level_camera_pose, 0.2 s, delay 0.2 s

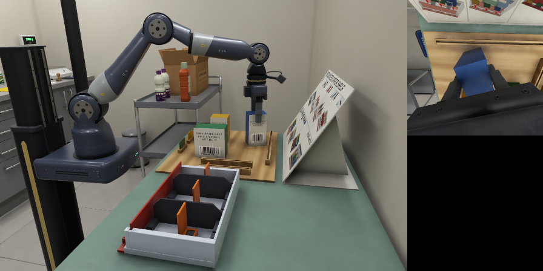R 182 282 1034, 1 100 0, 6 0 -100, 56. Base. Camera 1254, -1 32 95, 100 3 0
R546570509501600500506500400056 B500500500

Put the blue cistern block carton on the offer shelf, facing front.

R546565508501600501506500400050
